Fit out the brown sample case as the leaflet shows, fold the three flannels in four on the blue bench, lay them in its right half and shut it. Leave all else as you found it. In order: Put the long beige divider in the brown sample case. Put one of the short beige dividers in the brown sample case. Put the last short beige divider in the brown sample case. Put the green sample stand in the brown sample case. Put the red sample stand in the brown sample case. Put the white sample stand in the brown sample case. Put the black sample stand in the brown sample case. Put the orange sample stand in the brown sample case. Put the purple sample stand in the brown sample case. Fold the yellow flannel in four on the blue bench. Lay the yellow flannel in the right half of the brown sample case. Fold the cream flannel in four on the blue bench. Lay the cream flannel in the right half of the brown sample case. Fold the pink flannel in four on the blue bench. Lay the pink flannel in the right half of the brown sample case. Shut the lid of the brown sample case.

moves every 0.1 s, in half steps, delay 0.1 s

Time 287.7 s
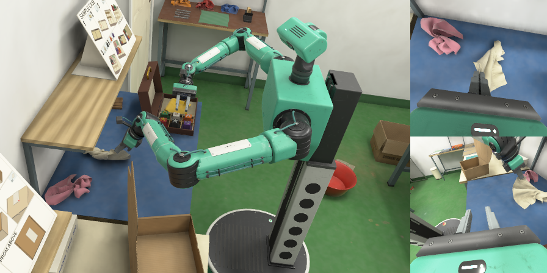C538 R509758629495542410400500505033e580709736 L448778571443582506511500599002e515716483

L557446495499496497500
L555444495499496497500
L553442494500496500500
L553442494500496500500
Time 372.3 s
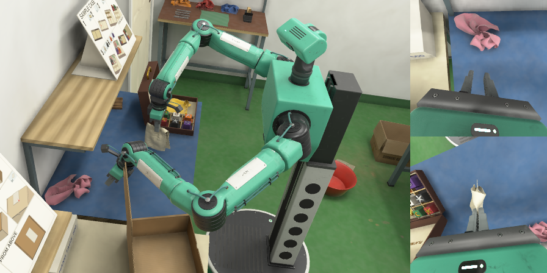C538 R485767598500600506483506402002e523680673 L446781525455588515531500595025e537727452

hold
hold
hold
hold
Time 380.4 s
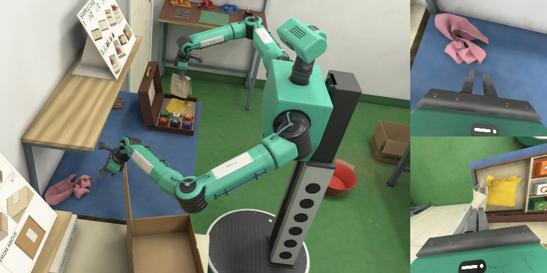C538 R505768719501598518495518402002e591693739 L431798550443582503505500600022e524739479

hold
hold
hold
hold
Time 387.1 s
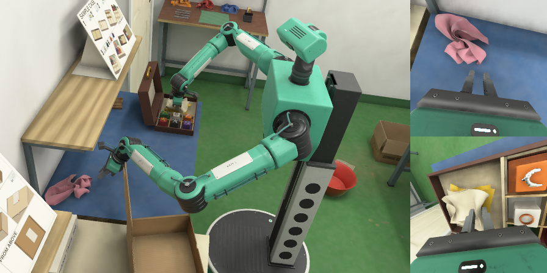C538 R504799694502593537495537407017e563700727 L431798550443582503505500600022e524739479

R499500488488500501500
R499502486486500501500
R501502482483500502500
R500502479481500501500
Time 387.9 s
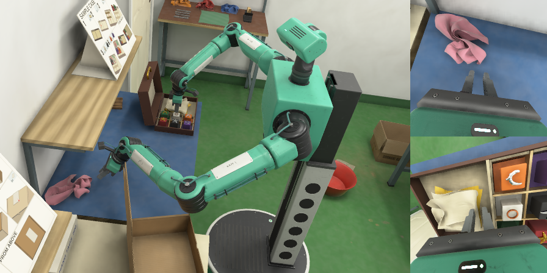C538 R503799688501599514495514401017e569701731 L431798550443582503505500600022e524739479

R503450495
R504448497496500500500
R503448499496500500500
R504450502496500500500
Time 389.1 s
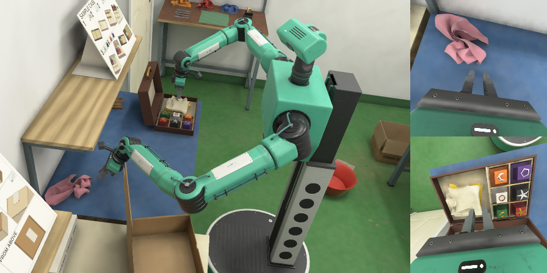C538 R504778689501600506495506400017e578695735 L431798550443582503505500600022e524740479

R507488490497506501515 L501498498501500503496
R514478483496512500500 L500500500501502503500
R518468475495518502500 L498502499502504505500
R520462467493524501500 L496502498501506507500
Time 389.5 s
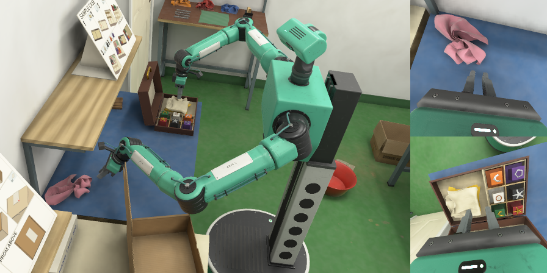C538 R506774686500600503487503401032e580695736 L431798550441581504507500600018e524740479

R523458462491528500500 L496502498501506507500
R521458461489530499500 L496502500502506505500
R517462459488532501500 L495504497501506507500
R515468460489532499500 L495504497501506507500
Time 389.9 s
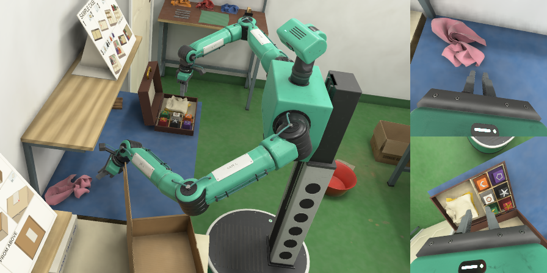C538 R510767679501600496468497405032e582694737 L429799550438578507511499599018e525741478

R509474462488530496500e488488493 L496506498502506508500
R506480460489528492500 L496504500502506508500
R503482461488526489500 L496504500501506507500
R505484462485524485500 L496502500501506507500
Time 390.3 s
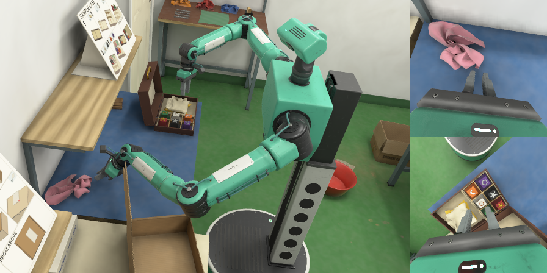C538 R512761670504599487446491417032e581692736 L428801550434574511516499599018e526742477

R504486463484524483500 L496502500501506507500
R502486462486524483500 L496502500502506508500
R501486460486524483500 L496504500502508508500
R501486460485524485500 L496504498501508507500
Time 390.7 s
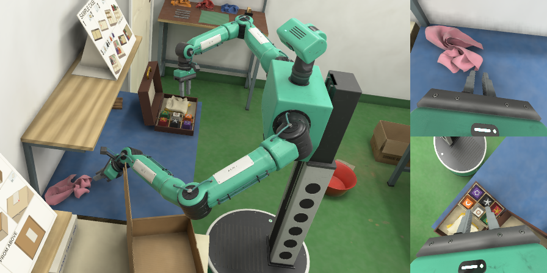C538 R512759662513596475430491429032e576692734 L426802550431570515521500598018e528744476

R500488462485524485500 L496504498502506505500
R500490462484524483500 L496502498502504505500
R498490461484524483500 L496500498502504505500
R497490460485524485500e481500492 L498500499500504504500
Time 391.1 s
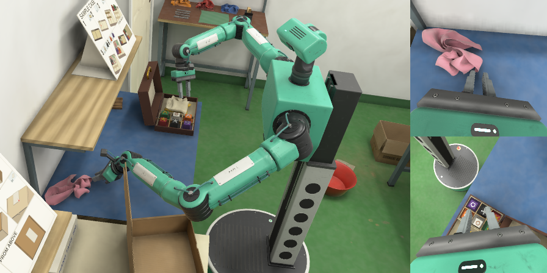C538 R511757654519590462418493444032e573693733 L425803550429567518525500597018e528745475

R496492457485524485500e481500492
R496492457485524485500e477500488
R494494456483524484500e481506490
R492494455482522488500e487516495
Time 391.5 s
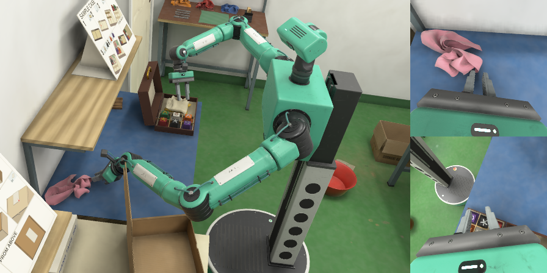C538 R510756646521584450409498458032e571692731 L425803550428567519526500597018e529745475

R492496452477520492500e490522497
R490498451473518495500e492522498
R489502449473518495500e492526498
R487504448472518496500e489524494
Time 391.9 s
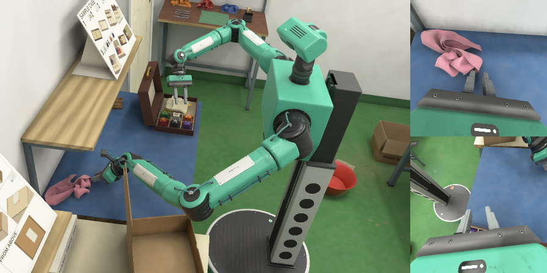C538 R508755636518573434404498472032e569696731 L425803550428567519526500597018e529744475

R487506448472518496500e489528494 Le496504503
R487506448475520496500 L501498498
R488508446473520495500
R488512446472518496500
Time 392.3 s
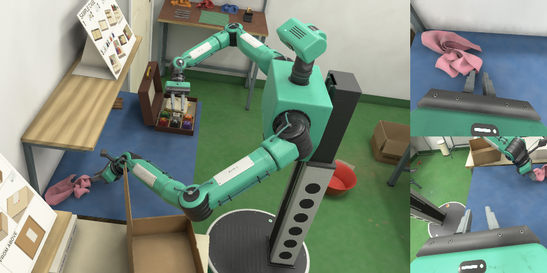C538 R504757623509555417401498488032e566704730 L425803550428567519526500597018e529745475

R485512449474516497500
R487510452477516497500
R489508462481514497500
R493506471488510498500
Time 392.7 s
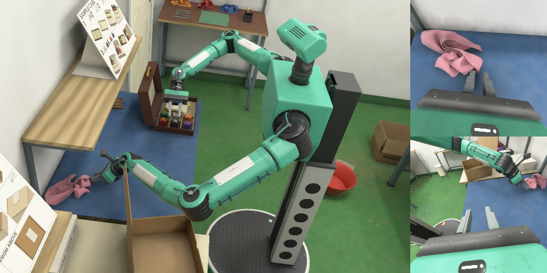C538 R502759614501542409400500499032e565710728 L425803550428567519526500597018e529745475

hold
R501500494497502501500
hold
hold
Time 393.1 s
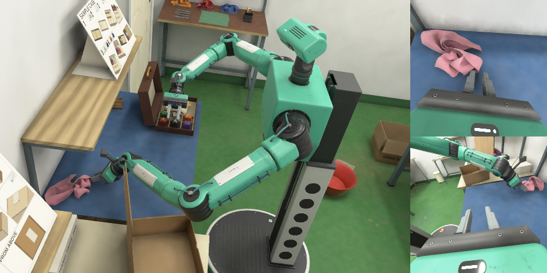C538 R501760612498537407400500502032e564714727 L425803550428567519526500597018e528745475

L498502499
L495504502
L491508504
L486508504
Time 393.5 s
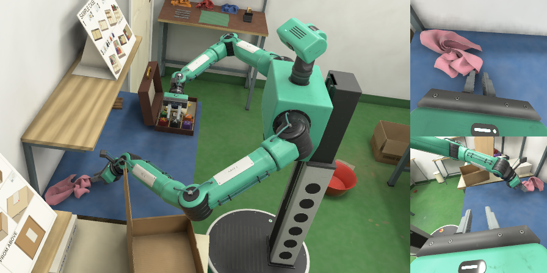C538 R501760612498537407400500502032e564714727 L424804550428567519526500597018e528745476

L485508503
L485506503
L488504505
L492502502
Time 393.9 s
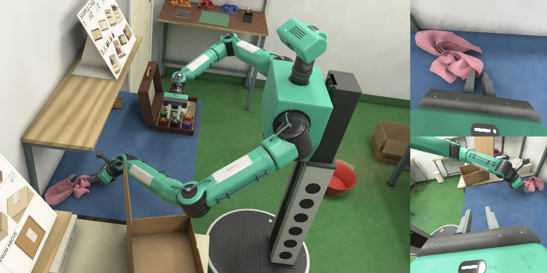C538 R501760612498537407400500502032e564714727 L420806551428567519526500597018e527745479

L496500500
R503498499
hold
hold
L500496500502500501495
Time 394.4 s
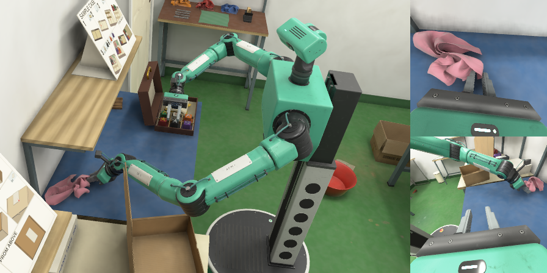C538 R501760612498537407400500502032e564714727 L419806552428567519526500597018e526746481

hold
L499498502500500500495
hold
L502498501500500500497
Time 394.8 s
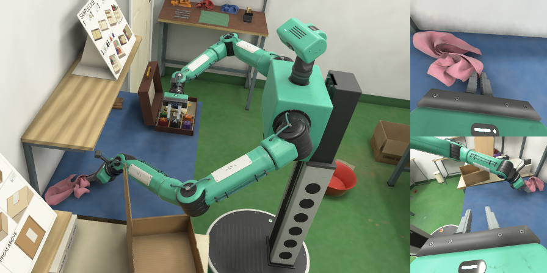C538 R501760612498537407400500502032e564714727 L419806552428567519526500597009e526746482

hold
L501498498500500500497
hold
hold
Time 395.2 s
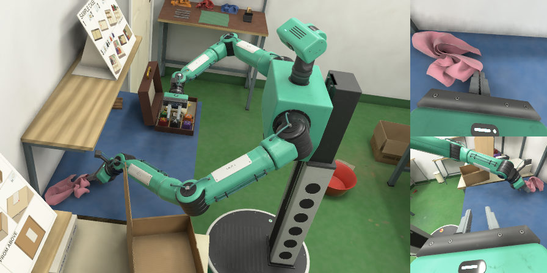C538 R501760612498537407400500502032e564714727 L419806552428567519526500597002e526746482

L503498499500500500504
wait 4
L513492500499500497500
L527486501498502495500
L541480499499504493500
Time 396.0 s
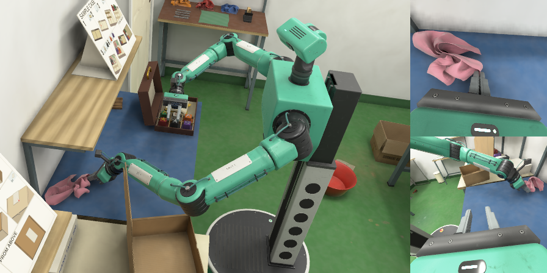C538 R501760612498537407400500502032e564714727 L421805552430568519526500597002e526745480

L548476499498504492500e504480472
L554470502497504489500e501472473
L558464502494506486500
L560462503493510483500
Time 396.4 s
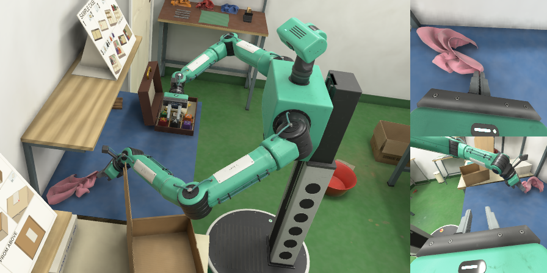C538 R501760612498537407400500502032e564714727 L432799553436574520529500596002e527740473

L558460502493514483500
L558458502492514482500
L557454504492514482500
L554454504493514480500
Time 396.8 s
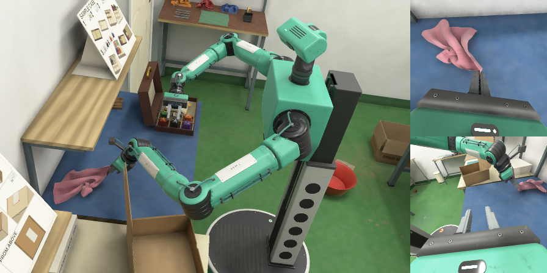C538 R501760612498537407400500502032e564714727 L443792553446582521537501593002e528734468

L551456502493516480500
L546456502492516482500
L542456502491516486500e490464497
L539458503491518486500
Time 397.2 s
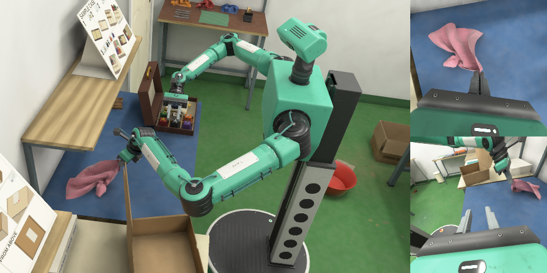C538 R501760612498537407400500502032e564714727 L453782554460589521548500588002e527728465

L537460504489518487500
L535462503489518487500
L533462502489520487500
L533462502489520487500
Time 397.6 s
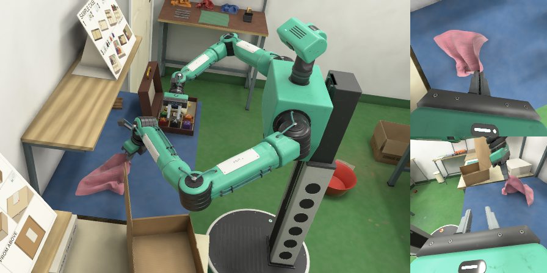C538 R501760612498537407400500502032e564714727 L461774555471594519559502581002e525721465

L533462502489518487500
L531462501489518487500
L529462502491518488500
L527462501491518488500
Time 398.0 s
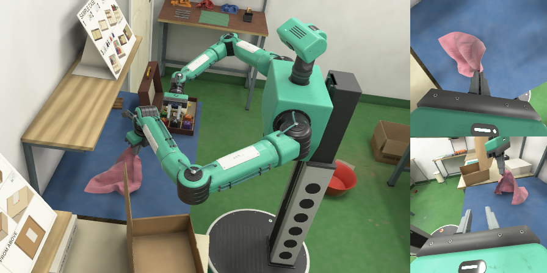C538 R501760612498537407400500502032e564714727 L468765556484598514571502570002e523714467

L528462499489518487500
L528462499488520489500
L525460500490520490500
L523460499489518492500e489472517
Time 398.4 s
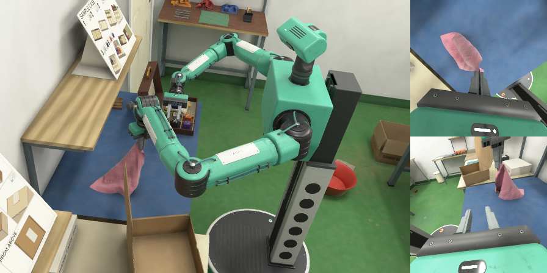C538 R501760612498537407400500502032e564714727 L472758556493599508580501560002e521711469

L524458497488520493500e490466515
L523458499487520495500
L522458498487520495500
L522458498487520495500
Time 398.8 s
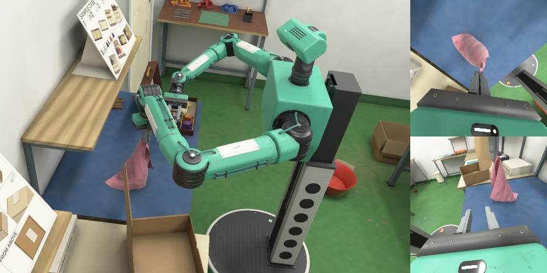C538 R501760612498537407400500502032e564715727 L477750556498600500588502548002e519704472

L520460497488520493500
L520458497488520493500
L520458497487520495500e493456521
Re495494497 L520458497487520495500e495438522
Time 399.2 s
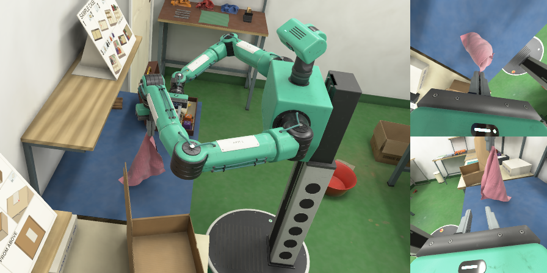C538 R501760612498537407400500502032e564715727 L481741555502600490594501534002e517698476

L518456496487520495500e499434520
L518456496488522496500e501438519
L515458497490522497500e505440516
L514456499492522498500e508444511
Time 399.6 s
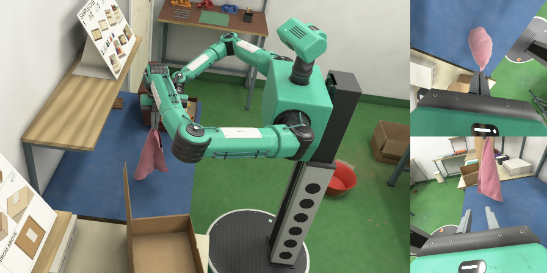C538 R501760612498537407400500502032e564714727 L485731555503598480599501517002e518681480

L514456499494522499500e510442510
L515458497496522500500e514442508
L514460496496520500500e516444509
L511468497496516500500e513456509
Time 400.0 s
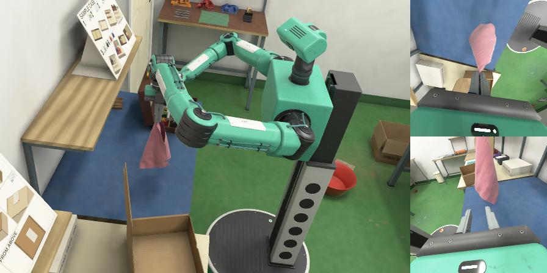C538 R501760612498537407400500502032e564714727 L487722555500597475600500501002e521669481

L505476498498512499500e507474508
L503488499e503490504
L504496497500502500500
hold
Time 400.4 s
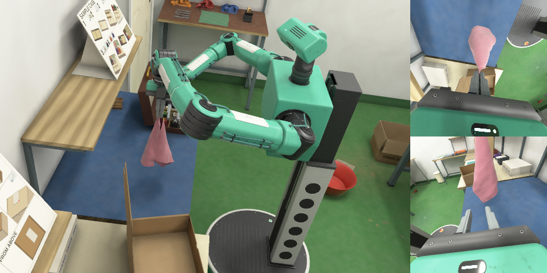C538 R501760612498537407400500502032e564714727 L488719555499597475600500495002e522665482

hold
hold
L501498498
hold
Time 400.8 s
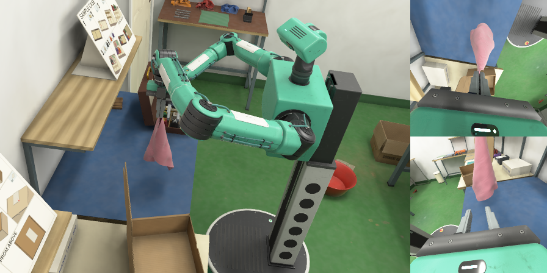C538 R501760612498537407400500502032e564714727 L488719555499597474600500495002e522665482

hold
hold
hold
hold
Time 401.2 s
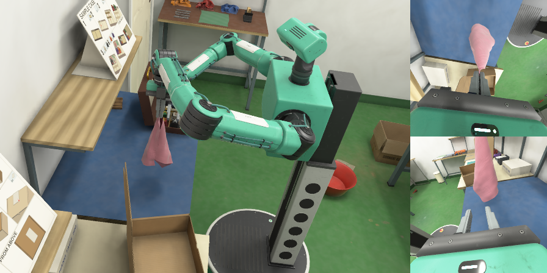C538 R501760612498537407400500502032e564714727 L488719555499597474600500495002e522665482

hold
hold
hold
hold
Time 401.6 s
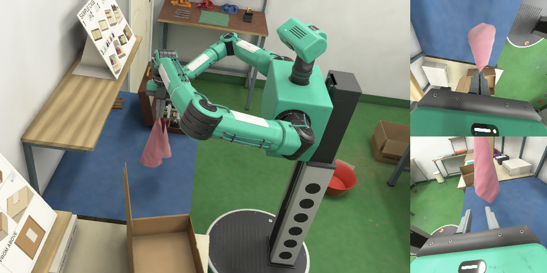C538 R501760612498537407400500502032e564714727 L488719555499597474600500495002e522665482

hold
hold
hold
hold
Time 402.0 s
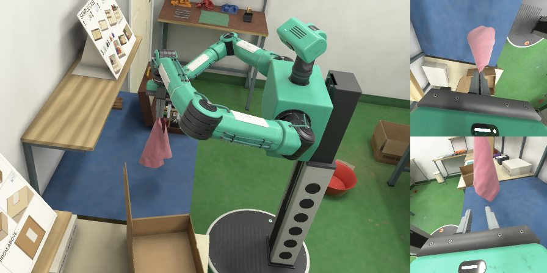C538 R501760612498537407400500502032e564714727 L488719555499597474600500495002e522665482

hold
hold
hold
hold
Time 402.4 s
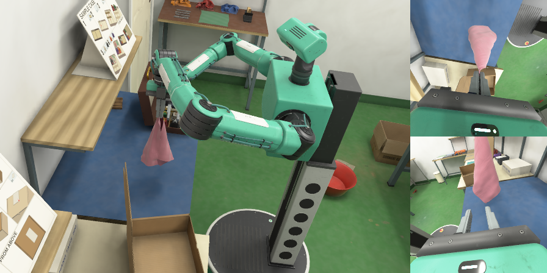C538 R501760612498537407400500502032e564714727 L488719555499597474600500495002e522665482

hold
hold
hold
hold
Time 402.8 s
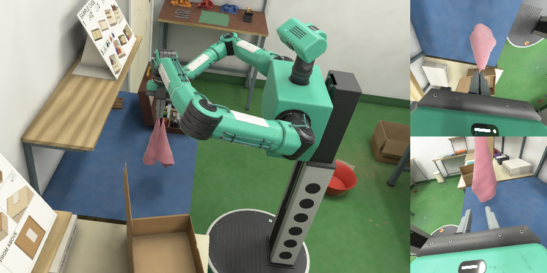C538 R501760612498537407400500502032e564714727 L488719555499597474600500495002e522665482

hold
hold
hold
hold
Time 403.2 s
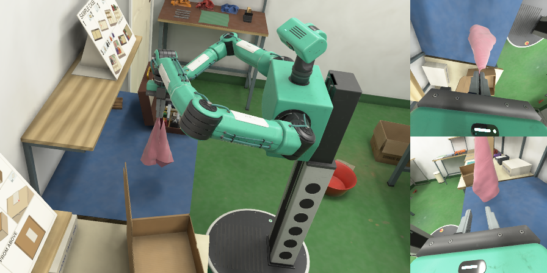C538 R501760612498537407400500502032e564714727 L488719555499597474600500495002e522665482

hold
hold
hold
hold
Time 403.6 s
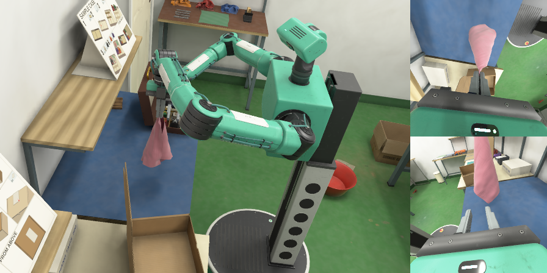C538 R501760612498537407400500502032e564714727 L488719555499597474600500495002e522665482

hold
hold
hold
hold
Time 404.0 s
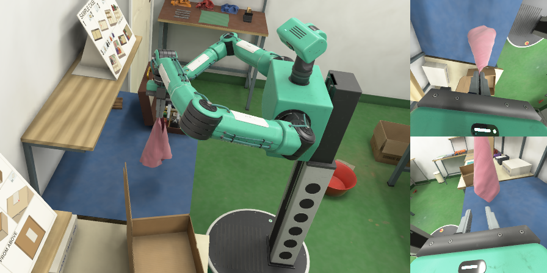C538 R501760612498537407400500502032e564714727 L488719555499597474600500495002e522665482

hold
hold
hold
hold
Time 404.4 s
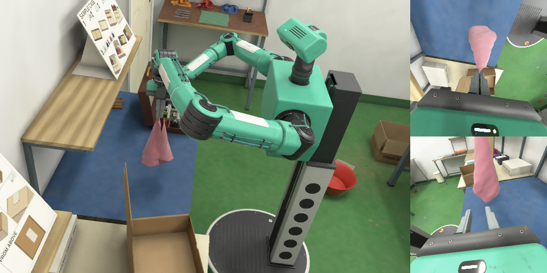C538 R501760612498537407400500502032e564714727 L488719555499597474600500495002e522665482

hold
hold
hold
hold
